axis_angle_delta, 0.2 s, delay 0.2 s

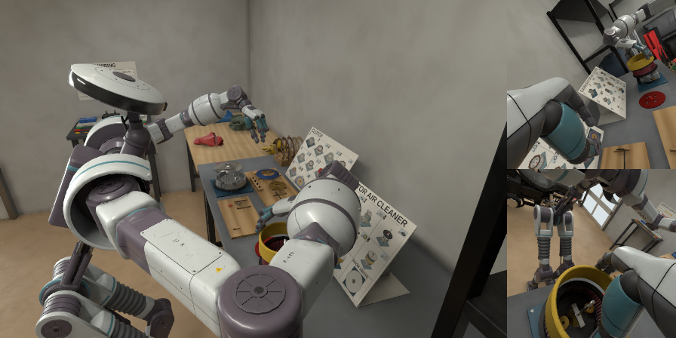R 500 -264 192, -6 1 -100, -60 80 4, 119, tips 22 -31 142, 31 143 146, 6 142 147. L 652 327 289, 12 -36 -92, -30 87 -38, 12, tips 22 -35 153, 23 -81 155, 9 -54 92. Base. Camera 166 -925 774, 31 85 -43, 94 -35 -1

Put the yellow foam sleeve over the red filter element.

right position: -0.1 -0.1 -1.4; thumb: 0.0 0.1 0.0; index: -0.2 -0.7 0.2; middle: 0.1 -0.4 0.1
left position: 0.0 0.0 0.0; gripper: 1.3; thumb: 0.0 0.0 0.0; index: 0.0 0.0 0.0; middle: 0.0 0.0 0.0
base: 0.0 0.0 0.0
